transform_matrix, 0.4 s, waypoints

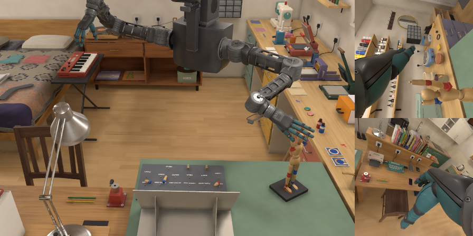R 478 -434 610, 0 0 -100, 100 0 0, 96, tips 15 -12 123, 21 106 124, 4 106 125, -13 107 122. L 413 697 373, -52 56 -65, -57 -79 -23, 29, tips 56 -104 74, 27 -143 96, 4 -153 102, -17 -145 98. Base. Camera 1711 886 1186, -73 -45 -52, -52 85 0
right matrix: 0.000 1.000 0.000 0.478 1.000 0.000 0.001 -0.434 0.001 0.000 -1.000 0.610; gripper: 0.096; thumb: 0.015 -0.012 0.123; index: 0.021 0.106 0.124; middle: 0.004 0.106 0.125; ring: -0.013 0.107 0.122
left matrix: 0.638 -0.569 -0.519 0.413 -0.249 -0.790 0.560 0.697 -0.729 -0.228 -0.646 0.373; gripper: 0.029; thumb: 0.056 -0.104 0.074; index: 0.027 -0.143 0.096; middle: 0.004 -0.153 0.102; ring: -0.017 -0.145 0.098
base: 0.000 0.000 0.000

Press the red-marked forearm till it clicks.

right matrix: 0.000 1.000 -0.001 0.478 1.000 0.000 0.001 -0.434 0.001 -0.001 -1.000 0.610
left matrix: 0.840 -0.374 -0.394 0.412 -0.172 -0.871 0.459 0.711 -0.515 -0.318 -0.796 0.360; gripper: 0.030; middle: 0.004 -0.154 0.102; ring: -0.017 -0.144 0.098
